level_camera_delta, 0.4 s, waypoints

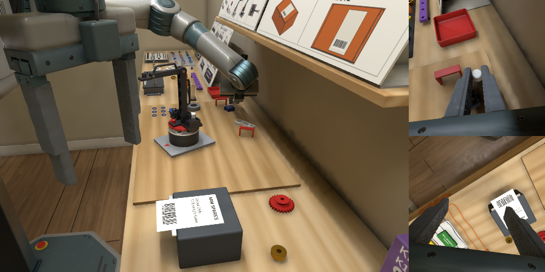R -131 187 306, 0 100 0, 51 0 86, 97. L 117 395 1033, 0 62 79, 100 0 0, 16. Camera 433, 0 47 88, 100 0 0

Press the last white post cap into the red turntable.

R500500500 L496492495500513498491
